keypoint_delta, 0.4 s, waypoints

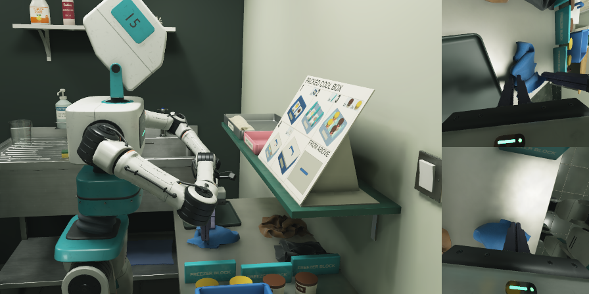R -44 624 1286, 0 100 0, -99 0 -14, 2. L -24 646 1411, 3 74 -67, 4 -67 -74, 10. Base. Camera 673, 0 24 97, 100 -1 0

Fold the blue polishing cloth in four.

R503487500496501499504501501 L500500500500503503500497497 B500500500
